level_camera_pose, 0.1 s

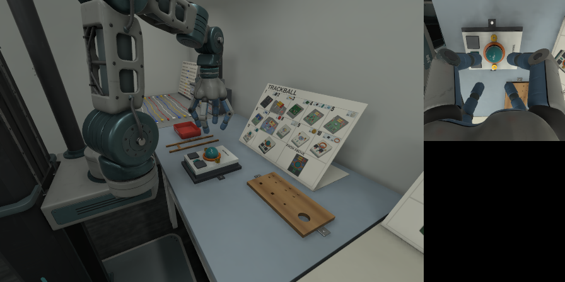R -9 246 628, 0 100 0, 94 0 -33, 68, tips 0 -43 157, 44 0 158, 0 43 158, -43 0 158. Base. Camera 1224, -1 45 90, 100 2 0
R498562407500600500594500467068t500500500i500500500m500500500r500500500 B500500500

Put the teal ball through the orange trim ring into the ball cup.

done
